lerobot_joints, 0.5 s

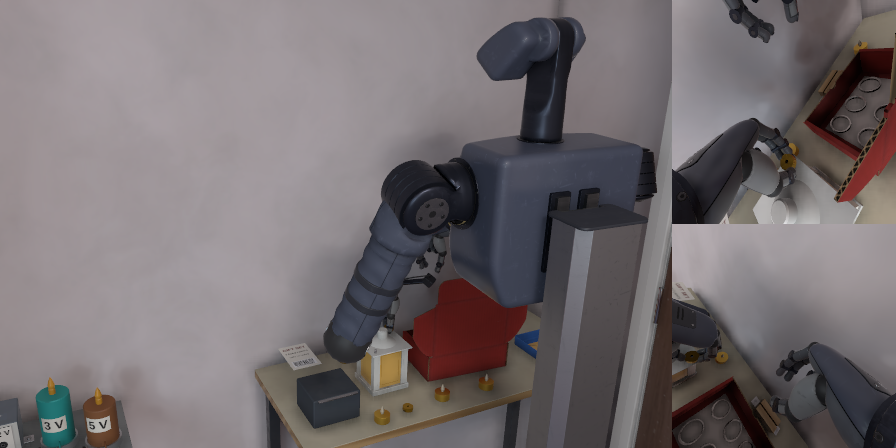R joints 72 38 -96 101 41 -52 56, 554 -85 1040, 0 0 -100, 91 42 0, 29, tips 15 25 125, 24 69 126, 6 69 125, -10 40 66, -21 39 60. L joints 15 18 -41 96 10 -61 22, 496 63 915, 0 1 -100, -93 37 0, 17, tips 16 -31 123, 23 -63 125, 7 -63 125, -10 -40 62, -21 -40 56. Torso joints 900. Camera -878 738 1721, 88 -34 -33, -36 -93 0
{"right_j1.pos": 71.8, "right_j2.pos": 37.6, "right_j3.pos": -95.7, "right_j4.pos": 101.3, "right_j5.pos": 41.5, "right_j6.pos": -51.5, "right_j7.pos": 55.7, "right_grip.pos": 31, "right_thumb_x.pos": 15.0, "right_thumb_y.pos": 24.5, "right_thumb_z.pos": 124.9, "right_index_x.pos": 24.2, "right_index_y.pos": 68.9, "right_index_z.pos": 125.7, "right_middle_x.pos": 6.1, "right_middle_y.pos": 69.1, "right_middle_z.pos": 125.4, "right_ring_x.pos": -9.8, "right_ring_y.pos": 40.0, "right_ring_z.pos": 66.0, "right_little_x.pos": -21.5, "right_little_y.pos": 38.9, "right_little_z.pos": 59.6, "left_j1.pos": 14.8, "left_j2.pos": 17.8, "left_j3.pos": -41.0, "left_j4.pos": 96.5, "left_j5.pos": 9.7, "left_j6.pos": -61.4, "left_j7.pos": 22.0, "left_grip.pos": 18, "left_thumb_x.pos": 15.8, "left_thumb_y.pos": -30.9, "left_thumb_z.pos": 123.5, "left_index_x.pos": 23.3, "left_index_y.pos": -63.1, "left_index_z.pos": 125.0, "left_middle_x.pos": 6.5, "left_middle_y.pos": -62.7, "left_middle_z.pos": 124.7, "left_ring_x.pos": -9.7, "left_ring_y.pos": -40.4, "left_ring_z.pos": 62.0, "left_little_x.pos": -20.9, "left_little_y.pos": -40.1, "left_little_z.pos": 56.0, "t1.pos": 899.8}

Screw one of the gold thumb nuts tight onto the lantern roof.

{"right_j1.pos": 71.8, "right_j2.pos": 37.6, "right_j3.pos": -95.7, "right_j4.pos": 101.3, "right_j5.pos": 41.5, "right_j6.pos": -51.6, "right_j7.pos": 55.7, "right_grip.pos": 31, "right_thumb_x.pos": 15.1, "right_thumb_y.pos": 24.5, "right_thumb_z.pos": 124.9, "right_index_x.pos": 24.2, "right_index_y.pos": 68.9, "right_index_z.pos": 125.7, "right_middle_x.pos": 6.0, "right_middle_y.pos": 69.2, "right_middle_z.pos": 125.3, "right_ring_x.pos": -9.9, "right_ring_y.pos": 40.2, "right_ring_z.pos": 65.7, "right_little_x.pos": -21.3, "right_little_y.pos": 38.9, "right_little_z.pos": 59.7, "left_j1.pos": 34.7, "left_j2.pos": 27.3, "left_j3.pos": -56.3, "left_j4.pos": 81.1, "left_j5.pos": 69.0, "left_j6.pos": -55.7, "left_j7.pos": -46.2, "left_grip.pos": 1, "left_thumb_x.pos": 15.9, "left_thumb_y.pos": -48.1, "left_thumb_z.pos": 118.5, "left_index_x.pos": 22.5, "left_index_y.pos": -55.2, "left_index_z.pos": 122.1, "left_middle_x.pos": 5.5, "left_middle_y.pos": -53.8, "left_middle_z.pos": 121.7, "left_ring_x.pos": -9.7, "left_ring_y.pos": -41.3, "left_ring_z.pos": 57.5, "left_little_x.pos": -21.2, "left_little_y.pos": -40.9, "left_little_z.pos": 52.8, "t1.pos": 899.8}
